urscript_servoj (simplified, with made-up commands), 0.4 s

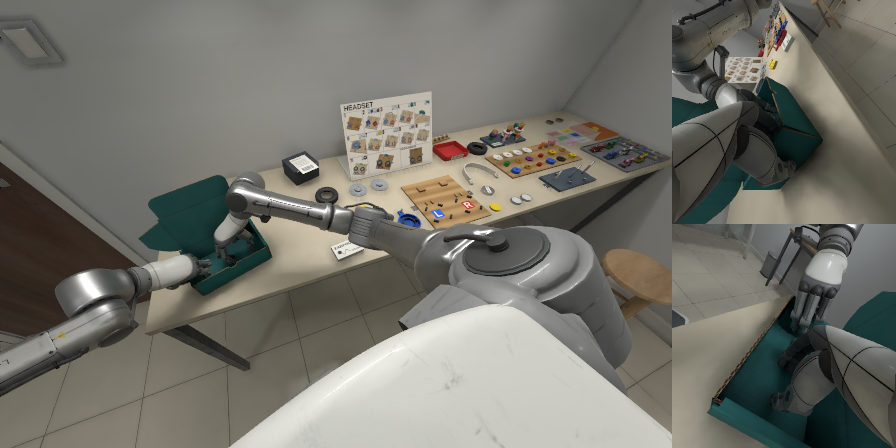R joints 44 22 -41 90 68 -80 -39, 615 -14 20, 0 -5 -100, -6 100 -5, 41, tips 14 22 134, 25 80 136, 6 79 136, -11 44 72. L joints 54 59 -83 115 46 -22 -12, 599 119 34, 43 -8 -90, 0 100 -9, 19, tips 16 -34 133, 25 -70 135, 7 -68 133, -11 -44 66. Torso joints 733. Base. Camera 118 -42 628, 54 -37 -76, -56 -83 0
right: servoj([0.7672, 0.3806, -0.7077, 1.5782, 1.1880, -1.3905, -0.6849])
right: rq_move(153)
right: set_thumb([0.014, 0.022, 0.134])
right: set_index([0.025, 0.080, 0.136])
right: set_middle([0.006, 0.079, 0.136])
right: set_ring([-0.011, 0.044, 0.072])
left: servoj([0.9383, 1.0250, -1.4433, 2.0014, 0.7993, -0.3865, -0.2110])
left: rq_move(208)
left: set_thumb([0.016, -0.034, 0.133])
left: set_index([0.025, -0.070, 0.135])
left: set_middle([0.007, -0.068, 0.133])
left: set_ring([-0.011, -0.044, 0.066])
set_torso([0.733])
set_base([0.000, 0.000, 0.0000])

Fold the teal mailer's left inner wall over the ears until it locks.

right: servoj([0.7645, 0.3778, -0.7240, 1.5682, 1.1701, -1.3905, -0.6851])
right: rq_move(148)
right: set_thumb([0.013, 0.022, 0.134])
right: set_index([0.026, 0.083, 0.137])
right: set_middle([0.006, 0.080, 0.136])
right: set_ring([-0.011, 0.043, 0.072])
left: servoj([1.0481, 1.0734, -1.6137, 1.9648, 1.0106, -0.0895, -0.3792])
left: rq_move(250)
left: set_thumb([0.013, -0.053, 0.127])
left: set_index([0.024, -0.056, 0.131])
left: set_middle([0.006, -0.059, 0.131])
left: set_ring([-0.011, -0.045, 0.064])
set_base([0.000, 0.000, 0.0003])
